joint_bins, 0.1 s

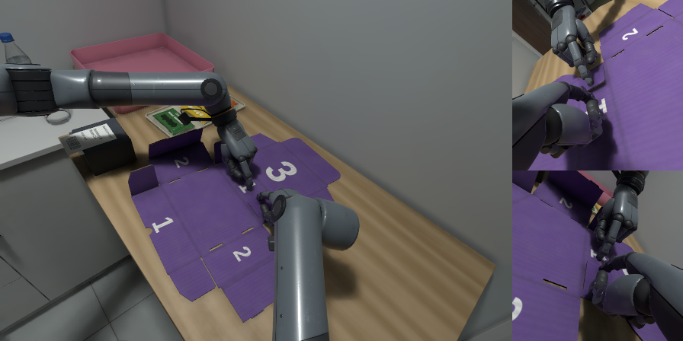R joints 31 39 -37 97 71 -54 -26, 588 -77 5, 3 17 -98, 46 87 17, 0, tips 36 77 95, 30 116 118, 6 40 65, -13 38 59. L joints 53 38 -49 74 92 -67 -55, 627 96 13, 1 1 -100, -6 100 1, 0, tips 35 -77 94, 29 -109 121, 6 -40 65, -13 -37 59. Torso joints 651. Base. Camera 258 -290 551, 54 46 -70, 70 -71 8

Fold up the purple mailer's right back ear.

128 129 129 129 128 127 129 1 128 128 128 128 126 129 128 128 128 128 128 128 128 128 128 128 128 128 128 0 128 128 128 128 128 128 128 128 128 128 128 128 128 128 128 128
